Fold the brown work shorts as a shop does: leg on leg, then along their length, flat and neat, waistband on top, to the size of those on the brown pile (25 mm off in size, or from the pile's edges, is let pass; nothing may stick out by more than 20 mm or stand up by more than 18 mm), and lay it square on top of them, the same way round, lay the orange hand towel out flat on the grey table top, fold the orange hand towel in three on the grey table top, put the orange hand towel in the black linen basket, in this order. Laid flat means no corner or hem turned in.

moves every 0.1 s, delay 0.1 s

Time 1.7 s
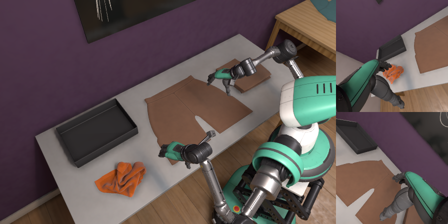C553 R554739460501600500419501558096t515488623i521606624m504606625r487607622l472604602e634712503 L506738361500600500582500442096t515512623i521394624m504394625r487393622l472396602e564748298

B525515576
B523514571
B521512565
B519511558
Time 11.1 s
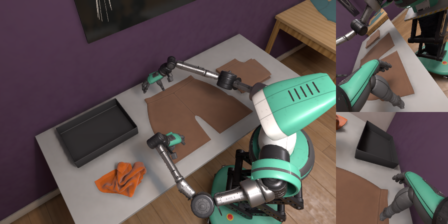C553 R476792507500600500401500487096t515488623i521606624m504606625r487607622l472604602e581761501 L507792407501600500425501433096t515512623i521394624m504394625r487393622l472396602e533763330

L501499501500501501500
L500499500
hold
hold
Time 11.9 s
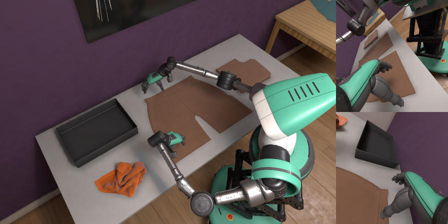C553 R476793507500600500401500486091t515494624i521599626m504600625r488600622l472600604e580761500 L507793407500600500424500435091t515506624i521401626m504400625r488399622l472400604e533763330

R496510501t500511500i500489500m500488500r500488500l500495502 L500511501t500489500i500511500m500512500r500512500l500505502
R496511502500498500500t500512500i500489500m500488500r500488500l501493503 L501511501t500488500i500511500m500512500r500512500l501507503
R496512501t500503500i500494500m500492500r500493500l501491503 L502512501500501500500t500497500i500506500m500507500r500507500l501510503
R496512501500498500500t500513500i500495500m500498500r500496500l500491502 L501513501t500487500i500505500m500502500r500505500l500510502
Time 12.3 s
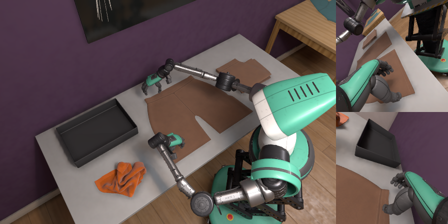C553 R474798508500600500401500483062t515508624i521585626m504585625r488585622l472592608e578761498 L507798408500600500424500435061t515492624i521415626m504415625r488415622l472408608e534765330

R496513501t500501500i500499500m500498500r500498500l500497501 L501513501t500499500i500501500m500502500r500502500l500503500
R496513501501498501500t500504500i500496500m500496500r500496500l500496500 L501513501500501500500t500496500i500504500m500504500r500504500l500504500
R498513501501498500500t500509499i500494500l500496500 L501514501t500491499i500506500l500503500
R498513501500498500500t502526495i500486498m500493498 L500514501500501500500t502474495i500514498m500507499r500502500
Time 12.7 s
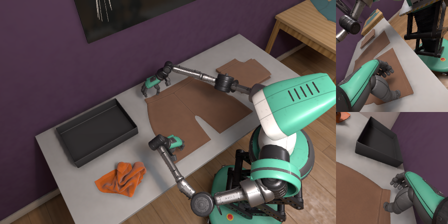C553 R472803508500600500402500480053t515513624i521581626m504581625r488581622l473584610e577761496 L507803408500600500423500436053t515487625i521419626m504419625r488419622l473416609e534767331

R498513500500498500500t500501500i500498500m500499500 L500513500t500499500i500502500m500501500
R499513500500498500500t499491501i500504500 L500512500t499509501i500496500
R500513500 L501512500
R500511500 L501512500
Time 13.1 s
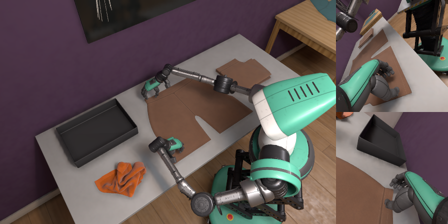C553 R472810508501600500403500478048t515516624i521579625m504579625r488580622l472582610e575762493 L507810409500600500422500437047t515484624i521421625m504421625r488420622l473418609e535770331

R500511500t500498500 L500511500t500502500
R500510501 L500510500
R500509501 L501508500
R500507500 L501507500e500499500
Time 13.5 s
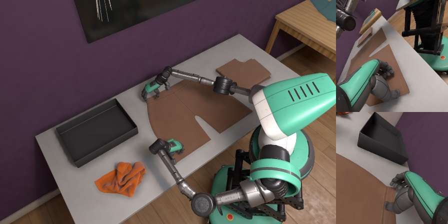C553 R472814509501600500403501478050t515515624i521579625m504579625r488580622l472582610e574763492 L507814409500600500422500437049t515485624i521421625m504421625r488420622l473418609e536771332

hold
hold
hold
R500503500 L500502500
R500505500 L500504500
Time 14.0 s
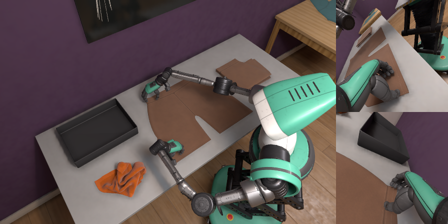C553 R472815508500600500403500478050t515515624i521579625m504579625r488580622l472582610e574763491 L507815409500600500422500437049t515485624i521421625m504421625r488420622l473418609e536771331

R500507500 L500506500
R500507500 L500506500
R500507500 L500505500
R500506500 L501504500
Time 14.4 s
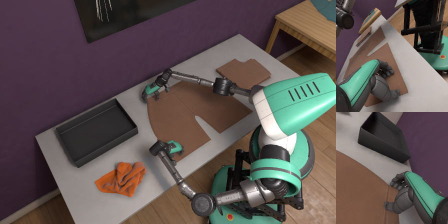C553 R472818508501600500403501478050t515515624i521579625m504579625r488580622l472582610e574764491 L507817409500600500422500437049t515485624i521421625m504421625r488420622l473418609e536772332

hold
hold
R500500500 L500502500
hold
hold
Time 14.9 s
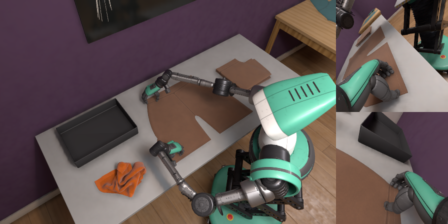C553 R472820508500600500403500478050t515515624i521579625m504579625r488580622l472582610e573764490 L507818409500600500422500437049t515485624i521421625m504421625r488420622l473418609e536772332

R500501500
R500503500
hold
Li500499501
Lt501501500
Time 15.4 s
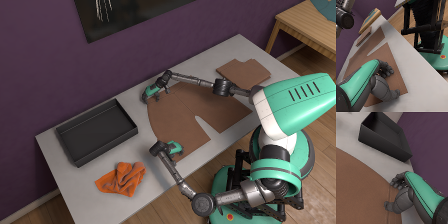C553 R472820508500600500403500478050t515515624i521579625m504579625r488580622l472582610e573764490 L507818409500600500422500437049t515486624i521421626m504421625r488420622l473418609e536772332

Lm500499501
Rt500503500i500497500m500497500r500497500l500499500 Lt500497500i500503500m500502500r500503500l500502500
R501501500t500505500i500495500m500495500r500495500l500497500 L501502500t500495500i500506500m500505500r500505500l500504500
R502502500m500495500r500495500 L502502501t500495500m500505500r500505500l500504500
R503502501t500505500i500495500m500495500r500495500l500497500 L502502501t500495500i500506500m500505500r500505500l500504500
R503501501i500495500m500495500r500495500l500497500 L502502501t500496500i500507500m500505500r500505500l500504500
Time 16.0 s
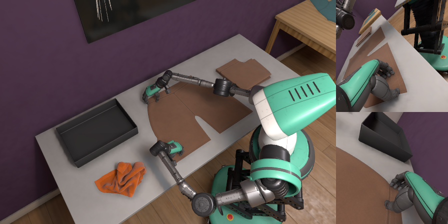C553 R473821508500600500403500478042t515518624i521575625m504575625r488575622l472579610e574765490 L508818409500600500422500437041t515482624i521425626m504425625r488425622l473422609e536772332

R503501501t500504500i500495500m500495500r500495500l500497500 L502502501t500496500i500507500m500505500r500505500l500504500
R503501501t500504500i500495500m500495500r500495500l500497500 L502503501t500496500i500507499m500505500r500505500l500504500
R503501501t500504500i500495500m500495500r500495500l500496500 L502503501t500496500i500508499m500505500r500505500l500504500
R503501501t500505500i500495500m500495500r500495500 L502502501t500495500m500505500r500505500l500505500
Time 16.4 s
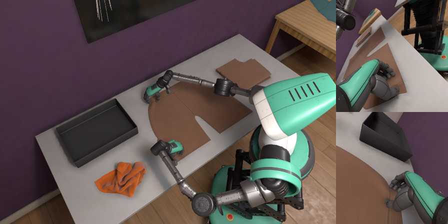C553 R474821509500600500403500478031t515523624i521569625m504569625r488569622l472575610e576766492 L509818410500600500422500437031t515477625i521431626m504431625r488431622l473427609e537773332

R503501501t500505500i500495500m500495500r500495500l500496500 L502502501t500495500i500506500m500505500r500505500l500505500
R503501501t500505500i500495500m500495500r500495500l500496500 L502502501t500495500i500505500m500505500r500505500l500505500
R503501500t500505500i500495500m500495500r500495500l500495500 L502502501t500495500i500506500m500505500r500505500l500505500
R503501500t500505500i500495500m500495500r500495500l500495500 L502502501t500495500i500506500m500505500r500505500l500505500
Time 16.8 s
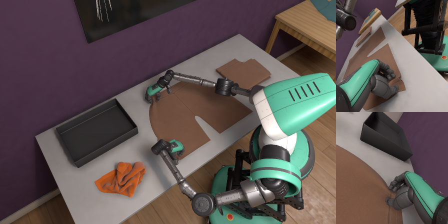C553 R475821509500600500403500478019t515528625i521562625m504563625r488561622l472570610e578768494 L510818411500600500422500437019t515472625i521438626m504438625r488438622l472434609e537773332

R503501501t500505500i500495500m500495500r500495500l500494500 L502502501t500495500i500507500m500505500r500505500l500505500
Rt500505500i500494500m500495500r500495500l500494500 L502503501t500494500i500507500m500505500r500505500l500506500
R502501501t500506500i500494500m500495500r500494500l501493500 L502503501t500494500i500508500m500506500r500505500l500506500
R503502501t500506500i500494500m500495500r500494500l501493500 L502503501t500494500i500508499m500506500r500505500l500506500
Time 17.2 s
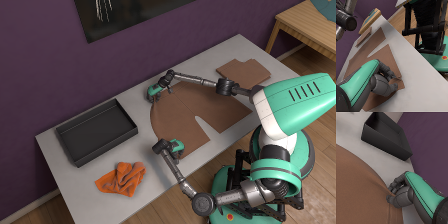C553 R476821509500600500403500478009t515533625i521557626m504557625r488556622l472563610e579769495 L511818412500600500422500437008t515467625i521444627m504443626r488444622l472440609e537773332

R503502501t500507499i500493499m500495500r500494500l500494500 L502503500t500493500i500509498m500506500r500505500l500506500
R503502501t500507499i500493498m500495500r500494499l500494499 L502503500t500496499m500506500r500506500l500506500
Rt500503499i500492498m500494500l500494499 L501503500m500507499r500505500l500506500
R501502501t500504499i500497499m500494499l500494500 Lt501483495i499508497m500503498
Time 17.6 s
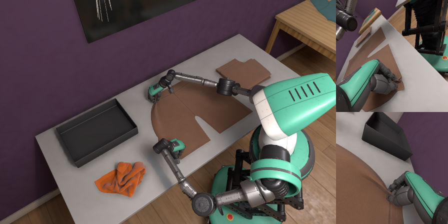C553 R477820509500600500403500478004t515534626i522553626m504552626r487549622l472554609e580770496 L512818412500600500422500437003t514468626i521449626m504449626r487451622l472449610e537773332

Rt501513496i499494497m500497498r500498500l500495500 Lt504466487i498515493m501507495
Rt503531488i498486494m500493496 Lt506453476i497523489m501510493
Rt505545477i497479489m501489493 Lt507451472i497525487m501512493
Rt507550472i497476487m501488493
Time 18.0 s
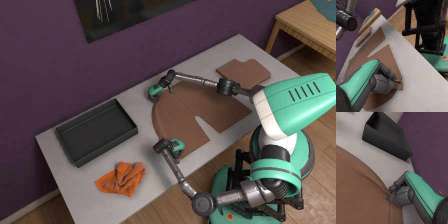C553 R477820509500600500403500478002t515534626i521551626m503551626r487548622l472549609e580770496 L511818412500600500422500437000t515464626i521450626m502449625r487452622l472451610e537773332

Li496526486m503512493
Lt507452472
Rt507548472i496472486m504487493 Lm504512494
L500502500
R500500500500500501500m504486493 L500498500
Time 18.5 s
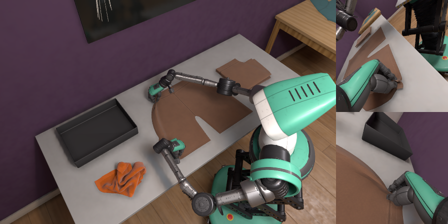C553 R477820510500600500403500478001t515536625i522553626m501551625r487548622l472549609e581770496 L511818412500600500422500437000t515463626i522450626m501450625r487452622l472451610e537773332

R500498500t507549472 L501493500
R500496500 L501487500499500501500t507452472
R501493500500500501500 L501482500m503512494
R501491500500500502500m503485492 L501479501499499501500t506452472
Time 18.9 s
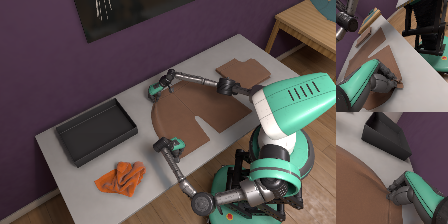C553 R477820510499600500403499478001t515536626i522553626m502551626r487549623l472549609e581770497 L512815412499600499422499437000t515463625i522449626m502451625r488452622l472451610e536772332

R502491500499500502500 L502478502499499501500i496528485m502512493
R502491500 L504478502499499501500
R502491501499500502500 L504478503499499501500
R501491501 L505477503499499502500e495488500
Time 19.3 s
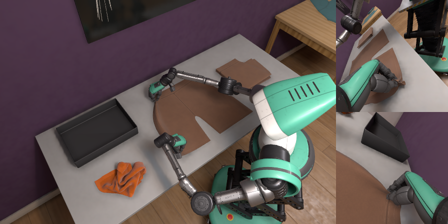C553 R478816510497600499403497478001t516536626i522553626m503552626r487549623l472549609e583771499 L513806413498600498423497436000t516462625i522448626m504451625r488452622l472451610e535769332

R502491501500500502500 L505478504
R502492500 L505480503499499501500
R502493501500500501500 L505482504498499501500
R502494501499500501500 L506484504
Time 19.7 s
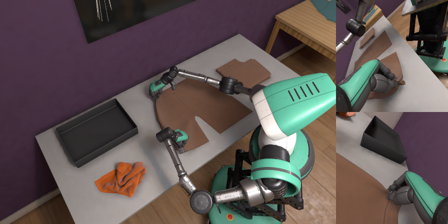C553 R478813510494600499403494478001t516536626i522553626m503552626r487549623l472549609e585771501 L514796415496600496424494435000t516462625i521448626m503451625r488452622l472451610e533764333

R502495501 L505488503499500501500
R502497500500500501500 L503493501
L501497500
hold
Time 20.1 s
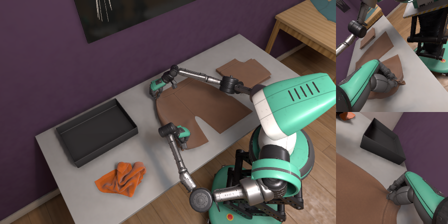C553 R479811510493600498403493478001t516536626i522553626m503552626r487549623l472549609e586771501 L516792416494600495424492435000t516462625i521448626m503451625r488452622l472451610e533763334

hold
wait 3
R500497500 L502495501
R501495501500500501500 L504490503500499501500
R502494501e505497505 L506485504
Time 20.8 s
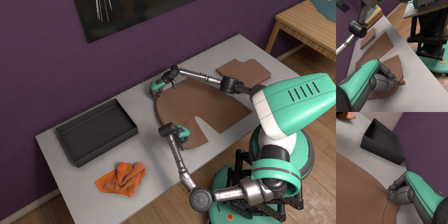C553 R479811510493600498403493478001t516536626i522553626m503552626r487549623l472549609e586771501 L516792416495600495424493435000t516462625i521448626m503451625r488452622l472451610e533763334

R504494501499500502500 L508483505499499501500
R503492502 L509482506498500501500
R504493502500500501500 L510482507499499502500
R503491502500500502500 L511481508499499502500
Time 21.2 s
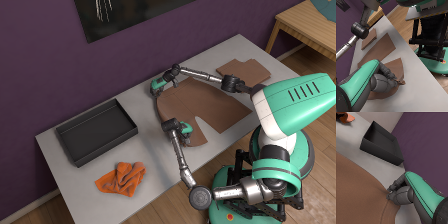C553 R480808511491600498403490478001t516536626i522553626m503552626r487549623l472549609e588771503 L519785418493600494425491435000t516462625i521448626m503451625r488452622l472451610e532760336

R504491502 L512480508499499502500
R505491502499500502500 L513480510498499501500
R505492502499500502500 L514481510498499501500
R505492503499500502500 L515481511499499502500
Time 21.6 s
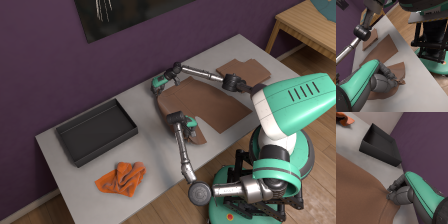C553 R481805512488599497403488478001t516536626i522553626m503552626r487549623l472549609e591771505 L524778422491599492426488434000t516462625i521448626m503451625r488452622l472451610e531757339

R505491503500500502500i496471485 L516482511499499502500e498487510
R506491503500500502500 L517483512499499502500
R506491503500500502500 L518484512499499502500
R506492503499500502500 L518485512499499501500
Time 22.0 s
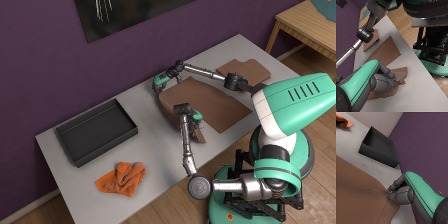C553 R483801513485599497404484478001t516536626i522553626m503552626r487549623l472549609e594771508 L531769427488599489427484433000t516462625i521448626m503451625r488452622l472451610e530751345

R505493503499500502500 L517486512499499501500
R505493503 L516487512499499501500
R505493503500499502500 L516489512499499502500
R505494502 L515491511
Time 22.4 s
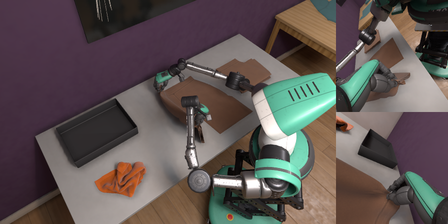C553 R485798514483598496404482479001t515537626i522553626m503552626r487549623l472549609e596771509 L537765431487598488428482432000t516462625i521448626m503451625r488452622l472451610e530748350

R505495503500500502500 L514492510499500501500
R504495502 L512492508499500501500e501489509
R504496502 L511494507499499501500e501487505
Le500491502
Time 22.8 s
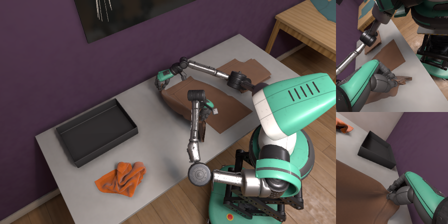C553 R486796516480598496405480478001t516537626i522553626m503552627r487549623l472549609e599771510 L543761436485598486429480433000t516462625i521448626m503451625r488452622l472451610e530745354

L503499501
hold
hold
hold
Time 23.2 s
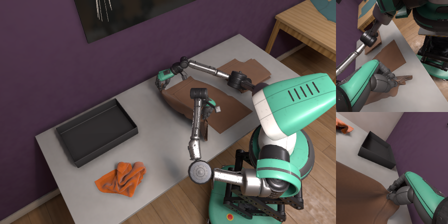C553 R487796516480598496405480478001t516537626i522553626m503552627r487549623l472549609e599771511 L544760437485598486430479432000t516462625i521448626m503451625r488452622l472451610e530743355

hold
R501499500
L500499499
hold
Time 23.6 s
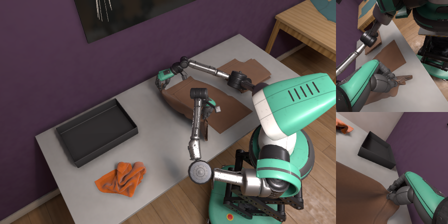C553 R487796516480598496405480478001t516537626i522553626m503552627r487549623l472549609e599771511 L544760437485598486430479432000t516462625i521448626m503451625r488452622l472451610e530743355

hold
hold
hold
hold
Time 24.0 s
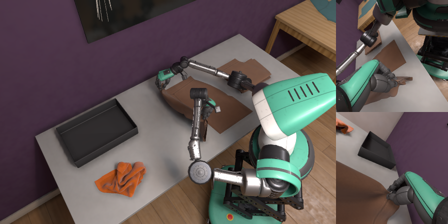C553 R487796516480598496405480478001t516537626i522553626m503552627r487549623l472549609e599771511 L544760437485598486430479432000t516462625i521448626m503451625r488452622l472451610e530743355

hold
hold
hold
hold
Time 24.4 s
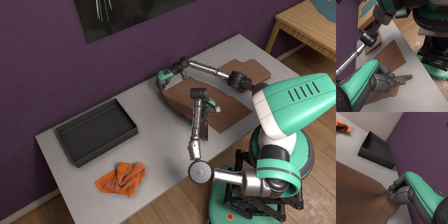C553 R487796516480598496405480478001t516537626i522553626m503552627r487549623l472549609e599771511 L544760437485598486430479432000t516462625i521448626m503451625r488452622l472451610e530743355

hold
hold
hold
hold
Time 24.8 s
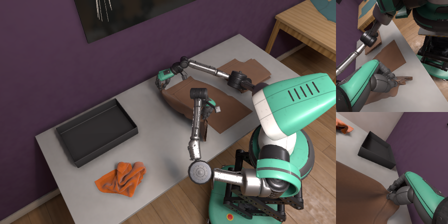C553 R487796516480598496405480478001t516537626i522553626m503552627r487549623l472549609e599771511 L544760437485598486430479432000t516462625i521448626m503451625r488452622l472451610e530743355

hold
hold
B499498500
B494493500
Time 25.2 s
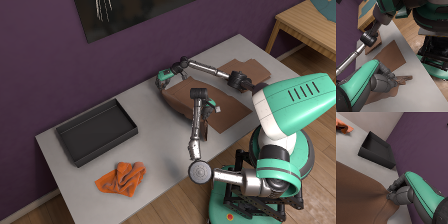C553 R487796516480598496405480478001t516537626i522553626m503552627r487549623l472549609e599771511 L544760437485598486430479432000t516462625i521448626m503451625r488452622l472451610e530743355

R501499500 B488485500
B481477500
R504498502499500501500 B476470500
B472465500
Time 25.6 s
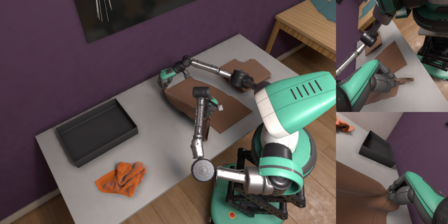C553 R494796521480598496404480478001t516537626i522553626m503552627r487549623l472549609e608771517 L551760442485598486430480432000t516462625i521448626m503451625r488452622l472451610e539743361

B470462500
B470461501
R500499500 B470462501
B471464500
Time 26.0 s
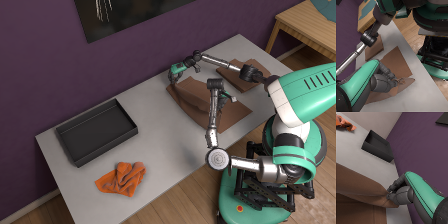C553 R510796533480598495405479478001t516537626i522553626m503552627r487549623l472549609e624771529 L567760454485598486430479432000t516462625i521448626m503451625r488452622l472451610e556743373

B474468500
B479474500
B485481500
B491489500
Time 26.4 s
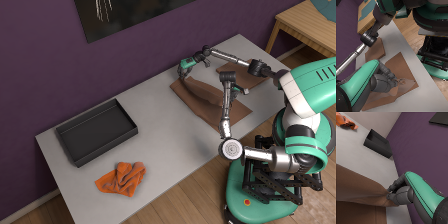C553 R524795543480598495405479478001t515537626i522553626m503552627r487549623l472549609e636771538 L581760464485598485430479432000t516462625i521448626m503451625r488452622l472451610e567743382

hold
R498500498501500500500
hold
hold
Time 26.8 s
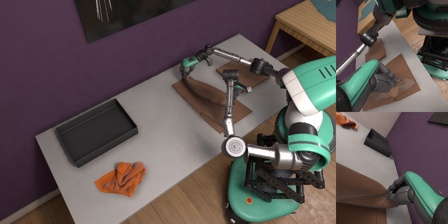C553 R525795543480598495405479478001t515537626i522553626m503552627r487549623l472549609e637771539 L582760465485598486430479432000t516462625i521448626m503451625r488452622l472451610e569743383

hold
hold
hold
hold
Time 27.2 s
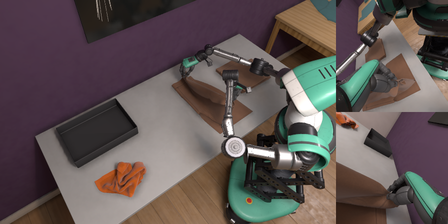C553 R525795543480598495405479478001t516537626i522553626m503552627r487549623l472549609e637771539 L582760465485598486430479432000t516462625i521448626m503451625r488452622l472451610e568743383

hold
hold
hold
hold
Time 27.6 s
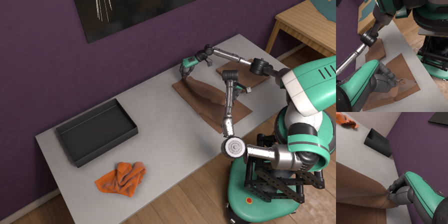C553 R525796543480598495405479478001t516537626i522553626m503552627r487549623l472549609e637771539 L582760464485598486430479432000t516462625i521448626m503451625r488452622l472451610e568743383

hold
hold
hold
hold
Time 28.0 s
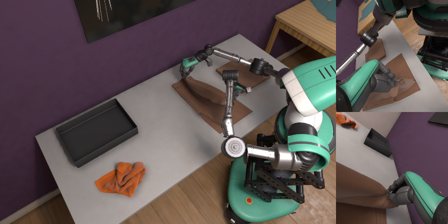C553 R525795543480598495405479478001t516537626i522553626m503552627r487549623l472549609e637771539 L582760464485598486430479432000t516462625i521448626m503451625r488452622l472451610e568743383

hold
hold
hold
hold
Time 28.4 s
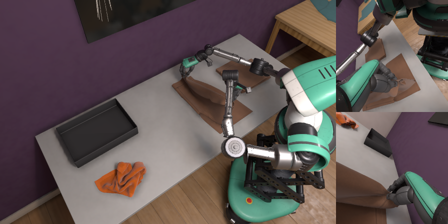C553 R525795543480598495405479478001t516537626i522553626m503552627r487549623l472549609e637771539 L582760464485598486430479432000t516462625i521448626m503451625r488452622l472451610e568743383

R498497498 L498499498
R495495496500500501500 L495499496
R492494493 L492499493
R490494492500500501500 L491499492499500501500
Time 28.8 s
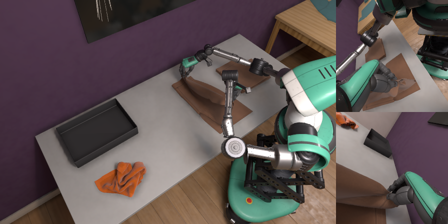C553 R524795543479598495405479478001t515537626i522553626m503552627r487549623l472549609e636771538 L581760464485598486430479432000t516462625i521448626m503451625r488452622l472451610e568743382

R489493491500500501500 L490499492
R489492492500500502500 L489499492
R488492491499500502500 L489499491
R488492490 L489499491499500501500
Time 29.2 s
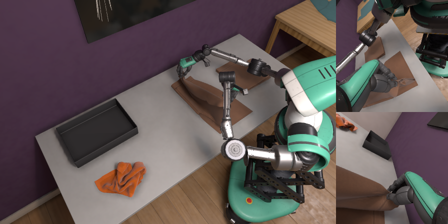C553 R519792539478597495405477478001t515537626i522553626m503552627r487549623l472549609e633770536 L577760461484598485430478432000t516462625i521448626m503451625r488452622l472451610e568743380

R487491490500501501500 L489499491
R488493491 L489500491499500501500
R488493491 L490500491
R489494493 L491499492
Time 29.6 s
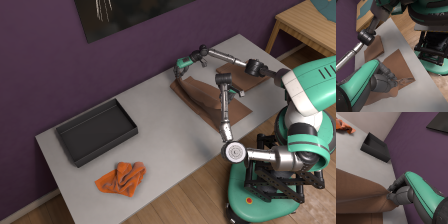C553 R513789535476597495405476479001t515537626i522553626m503552627r487549623l472549609e627768533 L572760456483597484430477432000t516462625i521448626m503452625r488452622l472451610e568743376

R490494494 L492499494499500501500
R493496495 L493499495
R496497496 L496499497
hold
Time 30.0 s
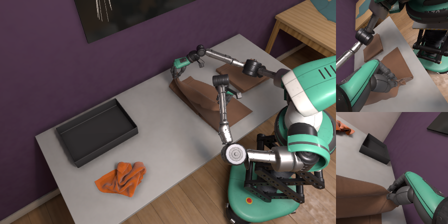C553 R510787533476597495405476479001t515537626i522553626m503552627r487549623l472549609e624767531 L569760454483597483430476433000t516462625i521448626m503452625r488452622l472451610e568743375

hold
hold
hold
hold
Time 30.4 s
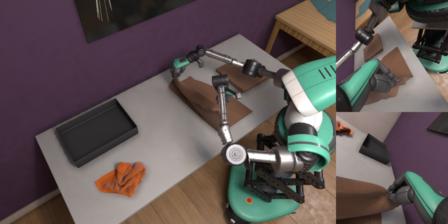C553 R509787532476597495405476479001t515537626i522553626m503552627r487549623l472549609e623767531 L568760454483597483430476433000t516462625i521448626m503452625r488452622l472451610e568743375

hold
hold
hold
hold
